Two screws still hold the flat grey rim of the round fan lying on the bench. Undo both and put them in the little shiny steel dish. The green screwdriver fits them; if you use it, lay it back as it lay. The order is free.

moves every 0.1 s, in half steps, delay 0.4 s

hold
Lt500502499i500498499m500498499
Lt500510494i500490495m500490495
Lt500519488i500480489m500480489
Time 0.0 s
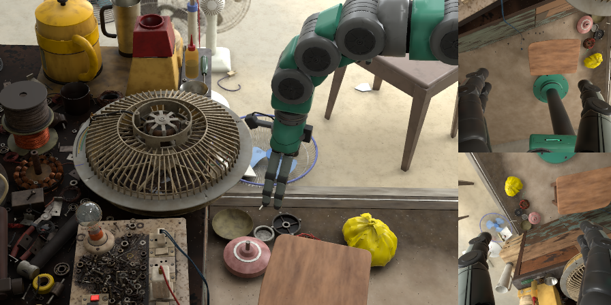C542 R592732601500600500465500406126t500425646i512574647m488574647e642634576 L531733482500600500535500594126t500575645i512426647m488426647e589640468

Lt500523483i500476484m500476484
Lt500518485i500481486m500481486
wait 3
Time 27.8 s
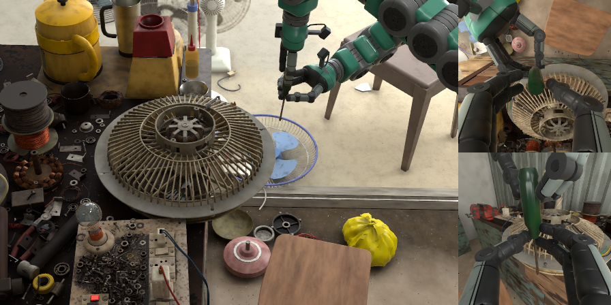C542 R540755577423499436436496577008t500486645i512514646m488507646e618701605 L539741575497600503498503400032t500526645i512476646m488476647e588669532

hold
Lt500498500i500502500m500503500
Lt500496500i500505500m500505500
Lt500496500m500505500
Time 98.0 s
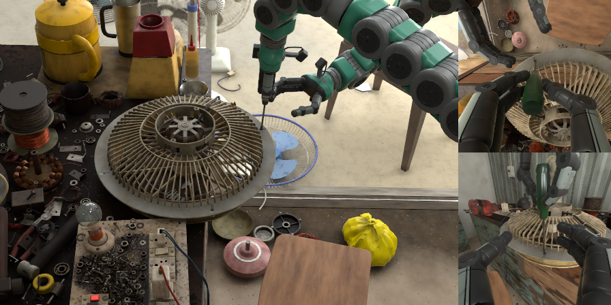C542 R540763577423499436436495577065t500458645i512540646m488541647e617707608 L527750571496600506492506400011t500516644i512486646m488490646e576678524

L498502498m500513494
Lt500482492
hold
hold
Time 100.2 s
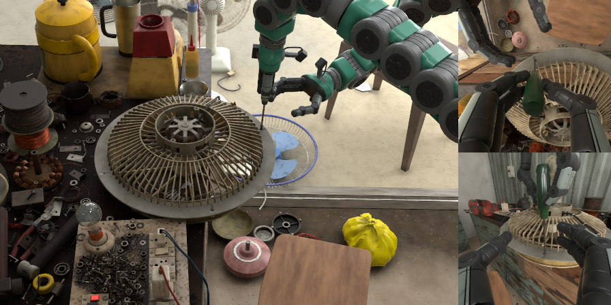C542 R540763577423499436436495577065t500458645i512540646m488541647e617707608 L526750571496600507492506401011t500516644i512486646m488491646e575678524

L503504504
L501504504498502500500
hold
hold
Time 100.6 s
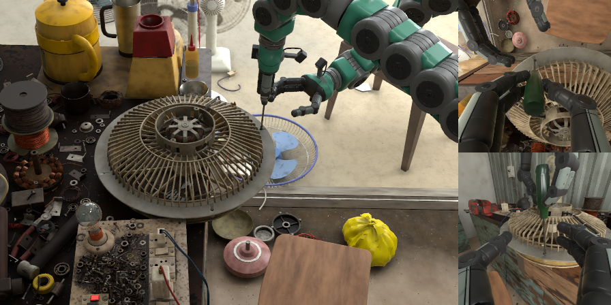C542 R540763577423499436436495577065t500458645i512540646m488541647e617707608 L526750571496600507493507400011t500516644i512486646m488491646e576677524

hold
L502504500
hold
hold
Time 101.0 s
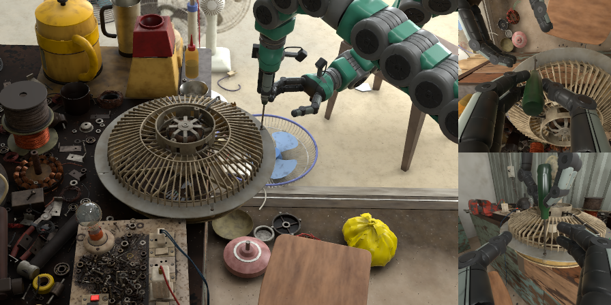C542 R540763577423499436436495577065t500458645i512540646m488541647e617707608 L526750572496600507492506401011t500516644i512486646m488491646e575678524

L502502498
hold
hold
hold
L502502500
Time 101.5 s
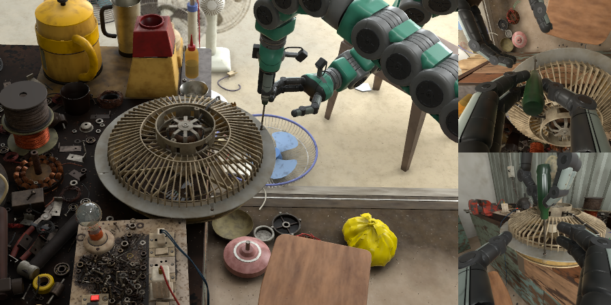C542 R540763577423499436436495577065t500458645i512540646m488541647e617707608 L527750572495600507492506401011t500516644i512486646m488491646e576678524

hold
hold
hold
L500502498
hold
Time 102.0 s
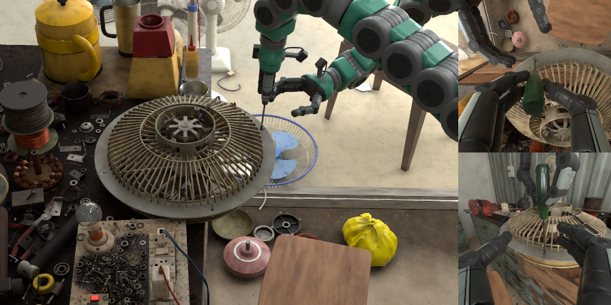C542 R540763577423499436436495577065t500458645i512540646m488541647e617707608 L527750571495600507492506401011t500516644i512486646m488491646e576677524

L502502498
L502502498
hold
hold
hold
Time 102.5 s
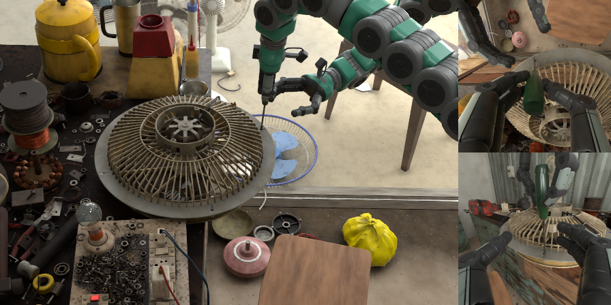C542 R540763577423499436436495577065t500458645i512540646m488541647e617707608 L527750571495600507492506401011t500516644i512486646m488491646e576677524

hold
hold
hold
L500500498
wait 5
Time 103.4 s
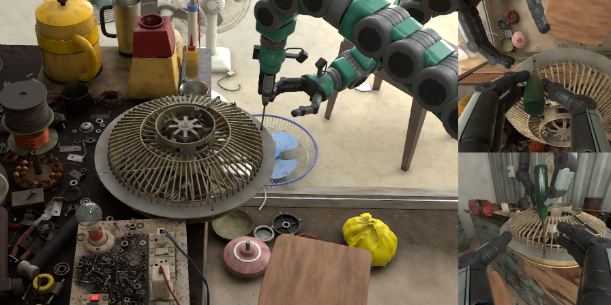C542 R540763577423499436436495577065t500458645i512540646m488541647e617707608 L527750571496600507492507401011t500516644i512486646m488491646e576676523

hold
L502500498
hold
hold
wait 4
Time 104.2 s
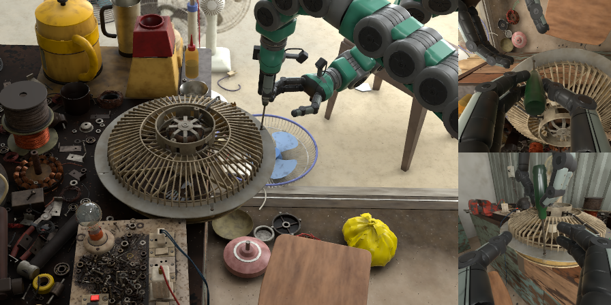C542 R540763577423499436436495577065t500458645i512540646m488541647e617707608 L527750570496600507492507401011t500516644i512486646m488491646e576676523

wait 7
L500498500
hold
hold
R496504499t500503500i500497500m500497500 L500498502t500478489i500519492m500517492
R490508500t500509500i500491500m500492500 L501498504t500483492i500515494m500513494
R480512500500500502500t500512500i500488500m500488500 L501496508
R472516501t500512500i500488500m500488500 L502498510
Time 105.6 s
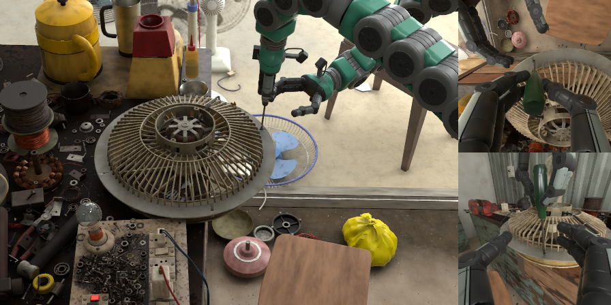C542 R540763577423499436436495577065t500458645i512540646m488541647e617707608 L527750570496600507492506401011t500516644i512486646m488491646e576676523

R467516500t500512500i500489500m500488500
R469514500500500502500t500512500i500489500m500488500
R475512495t500501500i500499500m500499500
R480506492t500506498i500495499m500494498
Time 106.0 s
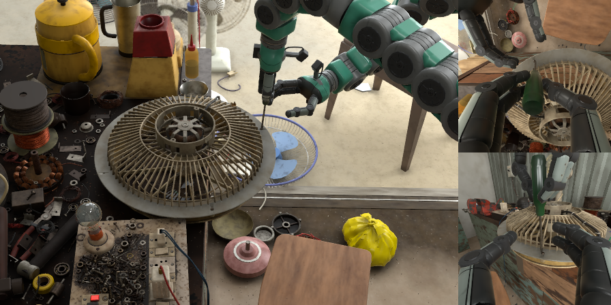C542 R536766577423499436436495577044t500469645i512530646m488531647e615710609 L527750572495600507492506401012t500517644i512486646m488490646e576677524

R484500489t500504500i500497500m500496500
R486498488t500504500
R488498490t500502501i500497501m500497501
R493500493t500504499i500497499m500497499
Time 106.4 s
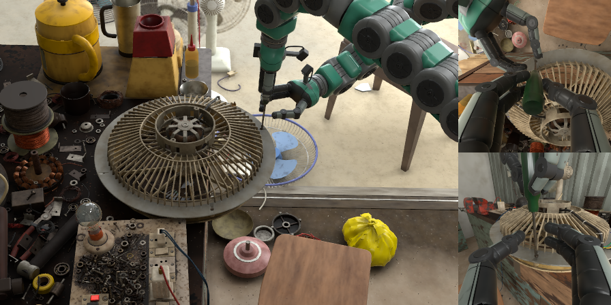C542 R530768576424498436436494576029t500477645i512523646m488523646e613714610 L527750572495600506492506400012t500517644i512486646m488490646e576677524

Rt500510497i500492498m500492498
Rt500501500i500499500m500498500
R500498500t500503499i500497499m500496499
Rt500495502i500502501m500503501
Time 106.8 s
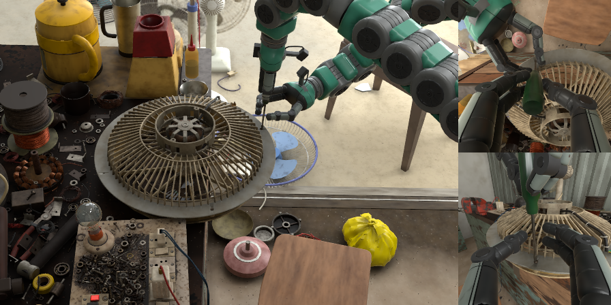C542 R528768574423498436436494577019t500482645i512518646m488518647e611714608 L527750572496600506492506400012t500517644i512486646m488490646e576677524

hold
hold
Rt500502501i500499501m500498501
Rt500505500i500496500m500496500
R500500498t500505500m500495500
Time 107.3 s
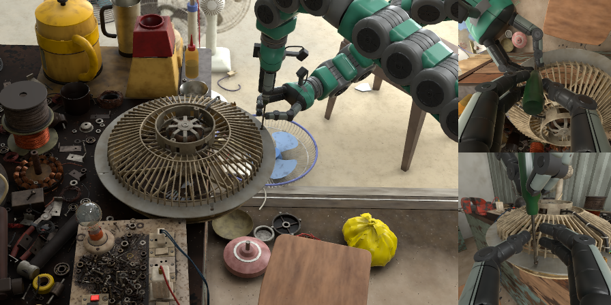C542 R528768574423498436436494577015t500484645i512516646m488515646e611714608 L527750572496600506492506400012t500517644i512486646m488490646e576677524

Rt500506500i500495500m500494500
Rt500505500i500496500m500495500
Rt500505500i500496500m500495500
Rt500501500i500495500m500494500
Ri500495500m500499499
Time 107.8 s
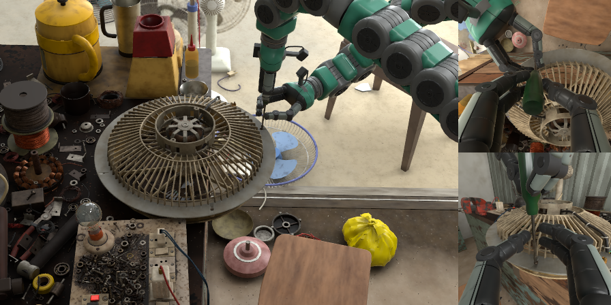C542 R528768574423498436436494577008t500487646i512513646m488512647e611714608 L527750572496600506492506400012t500517644i512486646m488490646e576677524

Rt500502499i500499500m500498499
Rt500506497i500499499m500497498
hold
Rt500505498m500496499
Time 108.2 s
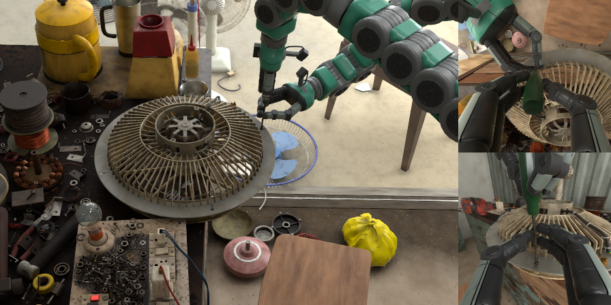C542 R528768574423498436436494577001t500490646i512509647m488508648e611714608 L527750572496600506492506400012t500517644i512486646m488490646e576677524

Ri500498499
hold
hold
L498500500
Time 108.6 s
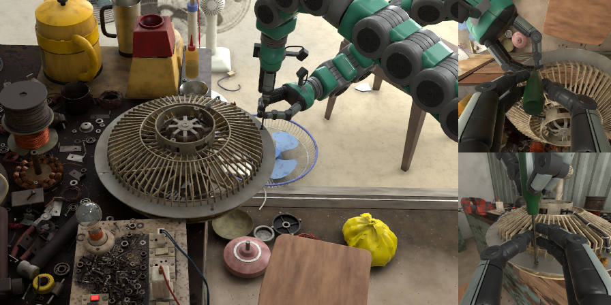C542 R528768574423498436436494577001t500491646i512509646m488508647e611714608 L527750572496600507492506401012t500517644i512486646m488490646e576677524

R498500500 L496500499
hold
R498502500 L498502500
L500502500
R500504500 L500502500
L500502500
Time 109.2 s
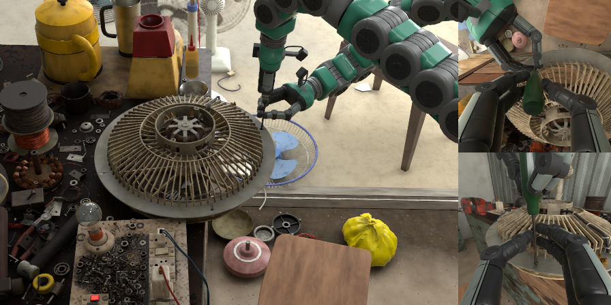C542 R528768574423498436436494577001t500491646i512509646m488508647e611714608 L527750572496600506492506400012t500517644i512486646m488490646e576678524

hold
hold
hold
L500502498500498500500
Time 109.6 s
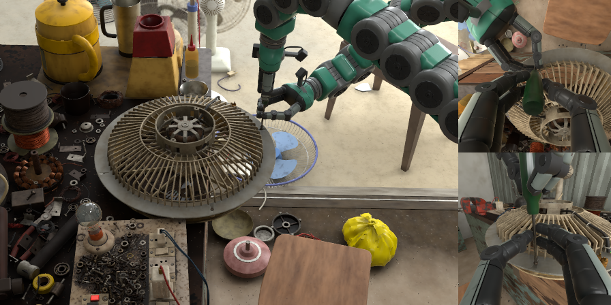C542 R527768574423498436436494577001t500491646i512509646m488508647e611715608 L527750572496600507492506401012t500517644i512486646m488490646e576678524

hold
R500500500
Lt500481492i500516493m500514494
R500500498
Lt500479490i500518492m500516492
Lt500476488i500520491m500518491
Lt500475487i500521490m500519490
Lm500519491
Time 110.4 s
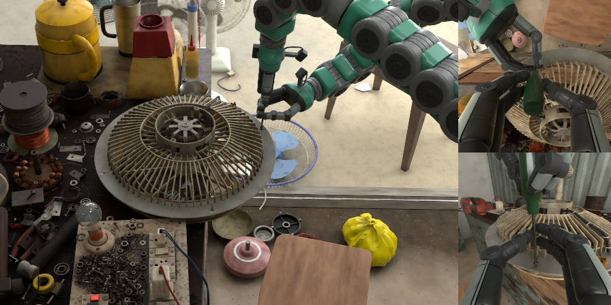C542 R527768573423498436436494577000t500491646i512509646m488508647e611715608 L527750572496600507493506400011t500517644i512486646m488490646e576678524

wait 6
R500500498
hold
hold
hold
hold
hold
R502502498
Rt500503499i500497498m500495498
hold
Lt500480491i500517493m500515493
Lt500483492i500515494m500512494
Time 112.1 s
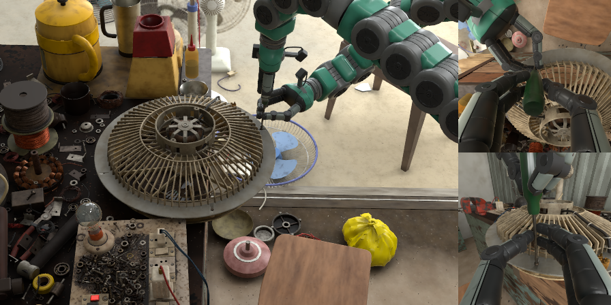C542 R527768573423498436436494577000t500492645i512509647m488508647e611715607 L527750572496600507493506400011t500516644i512486645m488491646e576678524

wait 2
Rt500501500i500498500m500498499
Rt500501500i500499500m500499500
Rt500499500i500501500m500501500
Rt500498500i500502500m500502500
Rt500497500i500503500m500503500
Rt500497500i500503500m500503500
Rt500493500i500506500m500507500
Ri500504500m500506499
Rm500504499
hold
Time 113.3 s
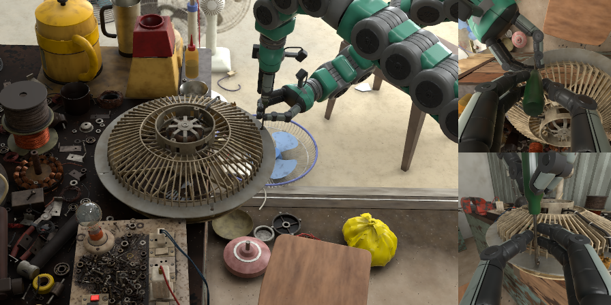C542 R528769573423498436436494577005t500489646i512512646m488510647e611715607 L527751572496600507493506400012t500517644i512486645m488490646e576678524

R500498502
R503500506
R503500506
hold
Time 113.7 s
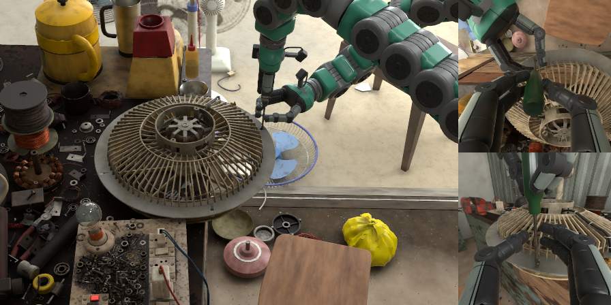C542 R528769573423498436436494577016t500483646i512516646m488516647e611715607 L527751572496600507493506400012t500517644i512486645m488490646e576678524

hold
L500502500
hold
hold
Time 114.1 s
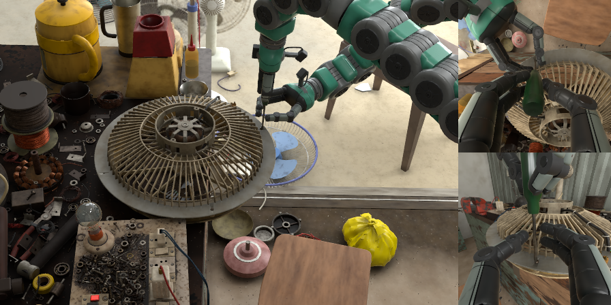C542 R528768574423498436436494577016t500483646i512516646m488516646e611715608 L527751572496600507493506400012t500517644i512486645m488490646e576678524

Rt500503500i500498500m500497500
Rt500506500i500496500m500495500
Ri500496500
Rt500506500i500495500m500495500 L500500500
Rt500506500i500495500m500495500
Rt500506500i500495500m500495500
Rt500500499i500495500m500495500
Rt500503498i500499499m500498499
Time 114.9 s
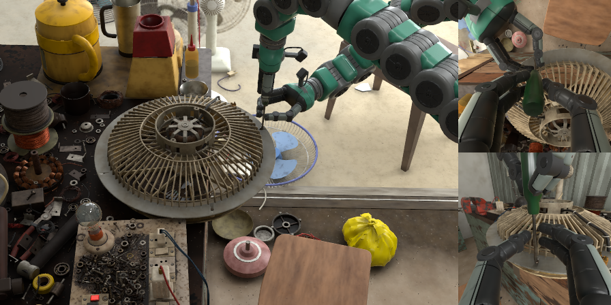C542 R528768574423498436436494577007t500488646i512513646m488512647e611715608 L527751572496600507493506400012t500517644i512486645m488490646e576678524

Rt500505497i500498498m500498498
R500500500t500506498i500499499
Rm500498499
hold
hold
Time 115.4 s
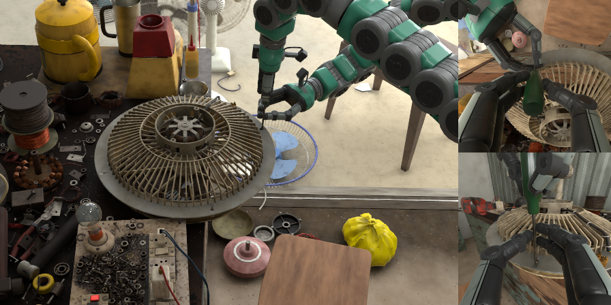C542 R528768573423498436436494577001t500491646i512509646m488509646e611715608 L527751572496600507493506400012t500517644i512486645m488490646e576678524

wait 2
R498500500 L500500500500496500500
L500502500502478500500
L500502498502454500500
L502502498504422497500
L502502498505396495500t500480491i500517493m500516493
L502502498505382495500t500478490i500519492m500518492
L502502498506380497500t500475488i500521491m500520491
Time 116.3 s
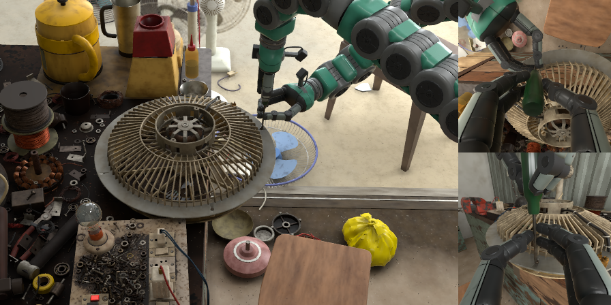C542 R528768574423498436436494577001t500491646i512510647m488509647e611715608 L527751572495600507503507400012t500517644i512486645m488490646e576677524

Rt500504499i500497499m500497499 L504502499506380497500
L504502501506380497500
L502502500505380495500i500521490
L502502502505384495500
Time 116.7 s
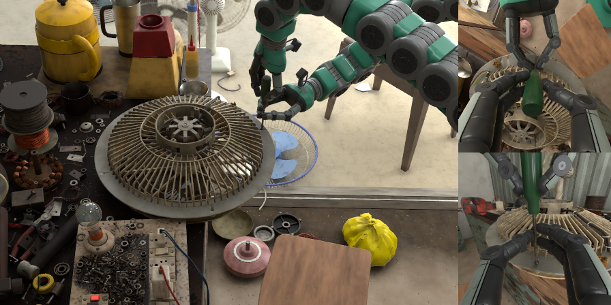C542 R528768573423498436436494577001t500492646i512510647m488509647e611715608 L527751571494600506569509428011t500516644i512486645m488490646e579675526

R500500502 L502502500504404497500
L502502502502432500500
L502502500502462500500
hold
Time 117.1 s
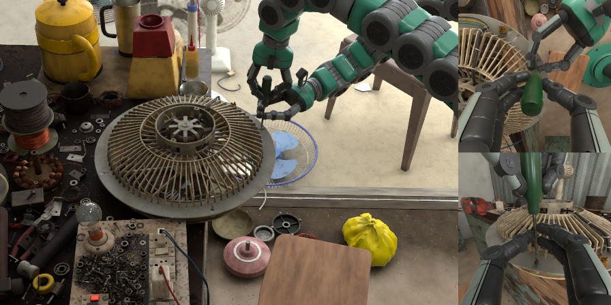C542 R528768573423498436436494577001t500492646i512510647m488510647e611715608 L527751571493600504600507503011t500516644i512486645m488490646e581675528

hold
hold
L500502500500476500500
L500502502502448498500
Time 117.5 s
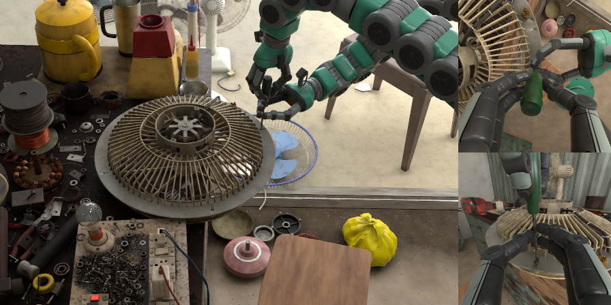C542 R528768574423498436436494577001t500492646i512510647m488510647e611715608 L528751571492600503590506544011t500516644i512486645m488490646e582675529

L503502504504418497500
L502502502506394497500
Rt500503499m500495498 L500500502506380497500e507534525
L499502504505380495500e506552531
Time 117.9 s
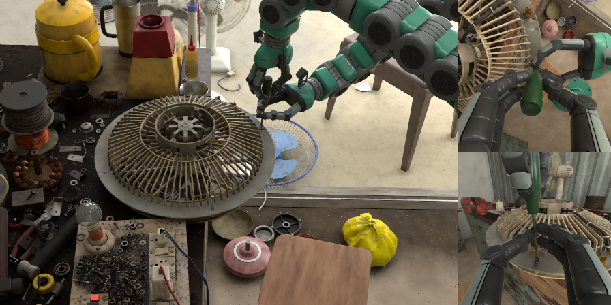C542 R528768574423498436436494577001t500492646i512510647m488510647e611715608 L528751571492600502584505553011t500516644i512486645m488490646e582676530

L501502504505384495500e500542522
L498502502506390497500e493518507
L500502502504406497500e489496494
L500502502502426498500e489496494
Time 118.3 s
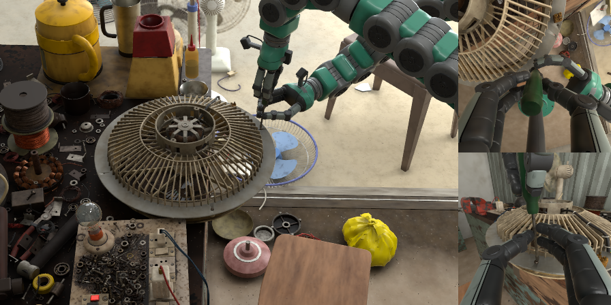C542 R528768574423498436436494577001t500491646i512509647m488509647e611715608 L528751572495600501517500599011t500516644i512486645m488490646e583682534

L500502500502452498500
Lt500478489i500519491m500518491
Lt500490496i500509497m500508497
L500502500t500501500i500500501m500500501
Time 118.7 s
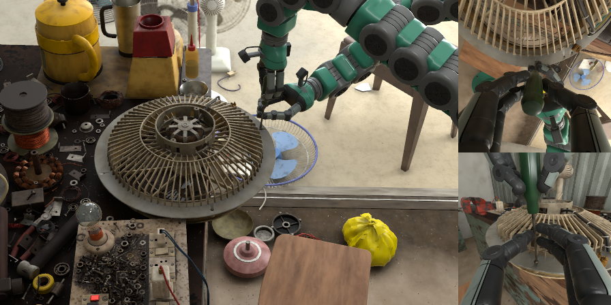C542 R528768574423498436436494577001t500491646i512509647m488509647e611715608 L528750572496600501457497590011t500516644i512486645m488490646e581683534

Li500499500m500499500
Lt500501500i500498500m500498500
hold
hold
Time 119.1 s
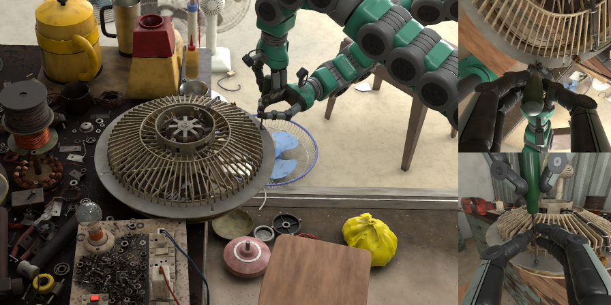C542 R528768574423498436436494577001t500491646i512509647m488509647e611715608 L528750572496600501444497583012t500517644i512486646m488490646e581684534

L500500500
Li500501499
hold
hold
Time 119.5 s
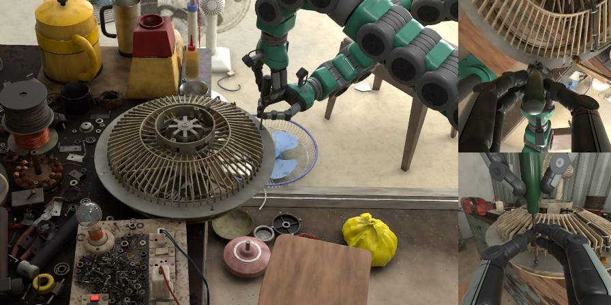C542 R528768574423498436436494577001t500491646i512509647m488509647e611715608 L528751572496600501444497583017t500519645i512483646m488488647e581684535

L500500500498524500500t500501499i500499499m500498499
L500500500498552502500
L500500498496584503500t500501499m500498500
L502496498495608505500
L499498496495620505500
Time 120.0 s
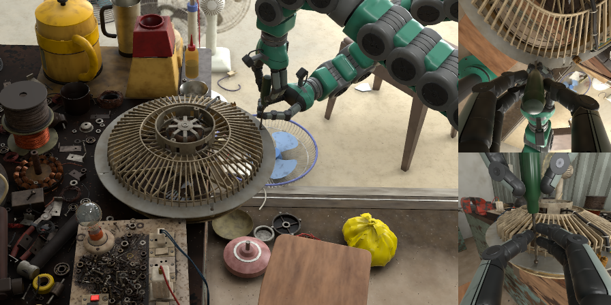C542 R528768574423498436436494577001t500491646i512509647m488509647e611715608 L528751572496600501445497584017t500519645i512483646m488488647e581684534

L501498496494622503500t500498501i500500501m500499500
L499500496494620503500
L498498498495622505500
L498498498495622505500i500501500
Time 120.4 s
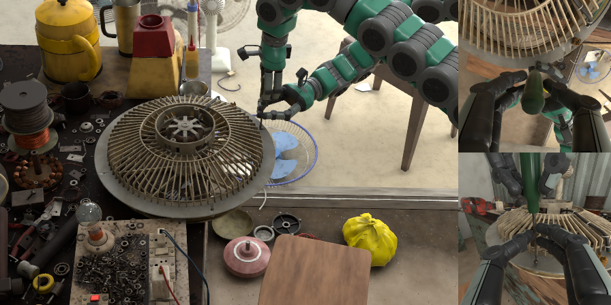C542 R528768574423498436436494577001t500491646i512509647m488509647e611715608 L528751572494600501506500600020t500520644i512481645m488486646e581678531

L498498498494622503500
L498500498494622503500
L496500499494618503500
L498500500494598503500i500501500
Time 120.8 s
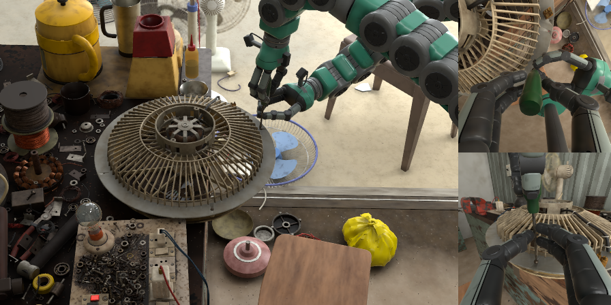C542 R528768574423498436436494577001t500491646i512509647m488509647e611715608 L527751571492600502580505560018t500519644i512481646m488485646e580675528

L498502502496572503500
L500500500498540502500
L500498500500516500500
L500498502
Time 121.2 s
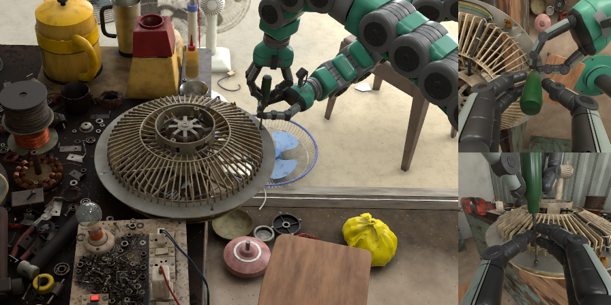C542 R528768574423498436436494577001t500491646i512509647m488509647e611715608 L527751571492600504598509480018t500519645i512481646m488485646e578676525

hold
L500500500500502500500
L500500500500520500500
L500500500498542502500
